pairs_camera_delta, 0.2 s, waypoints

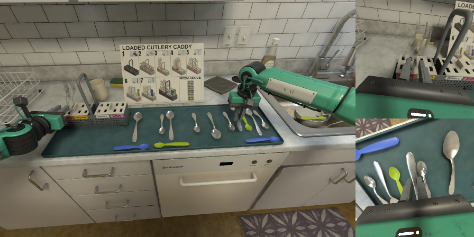R 263 -3 721, -1 75 66, -100 -2 1, 12. L -457 -39 653, -3 -48 88, 100 4 6, 19. Base. Head -3 41. Camera 1445, 0 -75 -66

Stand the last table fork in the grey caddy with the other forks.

R: position x=-98 y=-39 z=-48 rotation rx=-0.9 ry=+23.1 rz=+20.6 grip=-6 | L: position x=+64 y=+9 z=-39 rotation rx=+6.0 ry=-6.4 rz=+17.1 grip=+3 | base forward=+0 left=+0 turn_left=+0.0 | head pan=+0.8 tilt=-0.3
